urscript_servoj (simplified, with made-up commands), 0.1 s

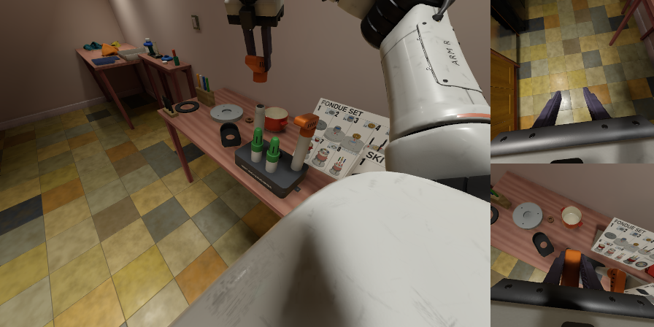R joints 129 48 -109 71 -96 108 83, 530 -479 402, 14 -40 -91, -94 -34 0, 35. L joints 94 68 -63 112 -94 100 43, 480 340 327, 42 1 -91, 2 -100 0, 55. Torso joints 354. Base. Head -42 45. Camera 131 -54 546, 53 -47 -71, -67 -74 0
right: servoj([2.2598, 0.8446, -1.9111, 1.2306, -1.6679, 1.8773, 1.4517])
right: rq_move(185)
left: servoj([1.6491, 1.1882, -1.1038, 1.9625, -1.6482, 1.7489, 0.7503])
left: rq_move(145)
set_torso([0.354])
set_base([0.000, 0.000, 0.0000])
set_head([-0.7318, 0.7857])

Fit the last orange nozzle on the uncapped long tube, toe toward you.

right: servoj([2.2329, 0.8419, -1.9148, 1.2407, -1.6699, 1.8683, 1.5089])
right: rq_move(215)
left: servoj([1.6487, 1.1873, -1.1042, 1.9613, -1.6487, 1.7487, 0.7500])
set_head([-0.7288, 0.7857])
